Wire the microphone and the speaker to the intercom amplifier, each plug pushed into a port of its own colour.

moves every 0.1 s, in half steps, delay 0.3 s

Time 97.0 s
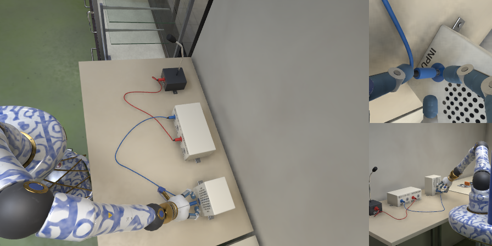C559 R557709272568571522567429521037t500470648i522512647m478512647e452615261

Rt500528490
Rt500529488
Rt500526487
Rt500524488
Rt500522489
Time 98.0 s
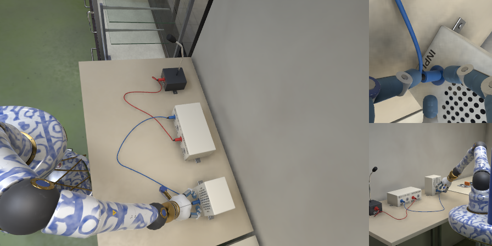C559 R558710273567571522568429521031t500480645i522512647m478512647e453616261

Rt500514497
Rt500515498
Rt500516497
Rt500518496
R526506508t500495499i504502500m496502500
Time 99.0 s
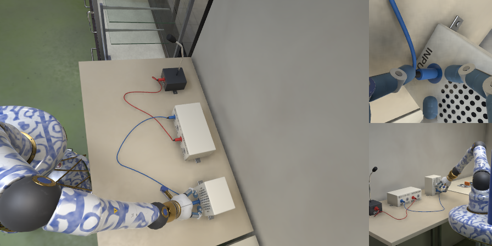C559 R560709273568570522567429521046t500468646i526515647m473515647e454616262

R454466485t500502502m495503500
R454448485
R454432485t500505501
R454424487
R454426487
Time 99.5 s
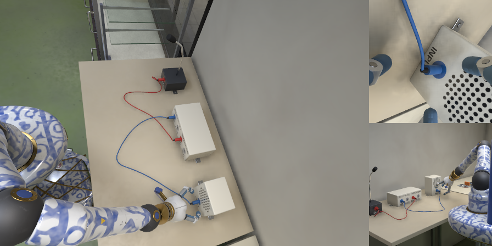C559 R552705271569569522566428521083t500448646i542524647m459524647e444610256

R454432487499500503500
R455440486
R455442486e457454529
R463452487501498502500e463464524
R473466490e474476519
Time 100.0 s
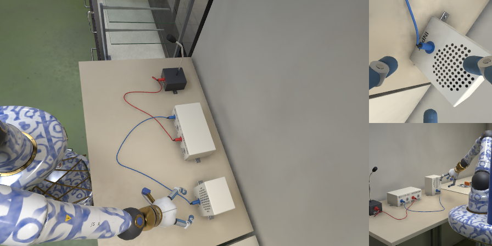C559 R539687267569570521566428521081t500451647i542524647m458524647e431593263

R486482496e486486512
R495492499e494494506
Re499498503
R500500500
hold
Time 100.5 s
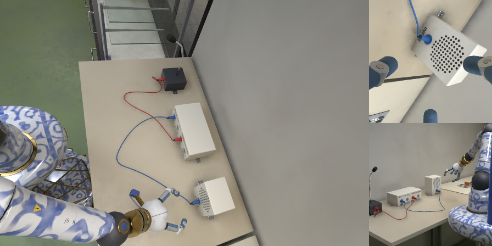C559 R532677265568570522567429521081t500451647i542524647m458524647e425587267

hold
hold
hold
hold
hold
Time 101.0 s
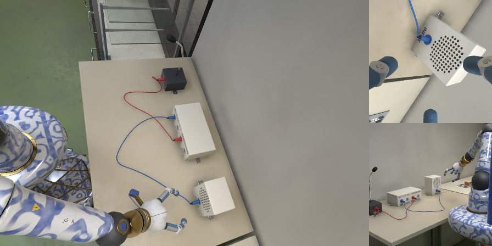C559 R532677265568570522567429521081t500451647i542524647m458524647e425587267

hold
hold
hold
hold
hold
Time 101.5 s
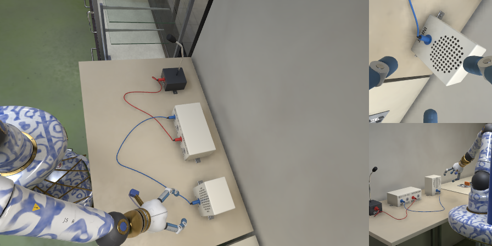C559 R532677265568570522567429521081t500451647i542524647m458524647e425587267

done
